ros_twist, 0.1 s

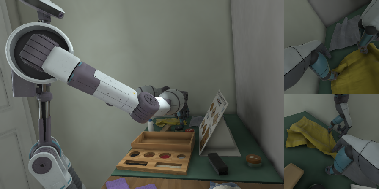R 814 112 20, 0 0 -100, 66 75 0, 43, tips 21 15 153, 21 103 154, 9 54 93. L 911 266 20, 0 0 -100, -93 36 0, 43, tips 21 -15 153, 21 -103 155, 9 -55 93. Base. Camera 72 -1059 475, 36 92 -15, 92 -38 -13

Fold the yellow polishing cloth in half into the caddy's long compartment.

right_twist: {linear: {x: 0.000, y: 0.000, z: 0.000}, angular: {x: 0.00, y: 0.00, z: 0.00}}
right_gripper: {position: 0.047}
right_thumb: {thumb_x: 0.000, thumb_y: 0.000, thumb_z: 0.000}
right_index: {index_x: 0.000, index_y: 0.000, index_z: 0.000}
right_middle: {middle_x: 0.000, middle_y: 0.000, middle_z: 0.000}
left_twist: {linear: {x: 0.000, y: 0.000, z: 0.000}, angular: {x: 0.00, y: 0.00, z: 0.00}}
left_gripper: {position: 0.042}
left_thumb: {thumb_x: 0.000, thumb_y: 0.000, thumb_z: 0.000}
left_index: {index_x: 0.000, index_y: 0.000, index_z: 0.000}
left_middle: {middle_x: 0.000, middle_y: 0.000, middle_z: 0.000}
cmd_vel: {linear: {x: 0.000, y: 0.000}, angular: {z: 0.00}}
